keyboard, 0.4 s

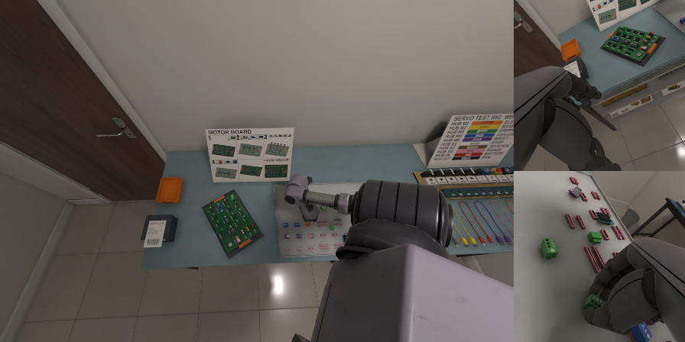R 253 911 280, 0 100 0, 66 0 -75, 15, tips 15 32 125, 22 62 125, 5 61 126, -11 40 66, -27 38 59. L -290 567 -236, 18 97 -17, 14 -20 -97, 96, tips 15 12 123, 26 -105 124, 5 -106 125, -16 -106 122, -40 -102 103. Base. Head -64 60. Camera 936, 0 87 50, 100 0 0

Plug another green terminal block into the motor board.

R> x15 thumb 0 6 -2 index 0 -2 0 middle 0 -3 -1
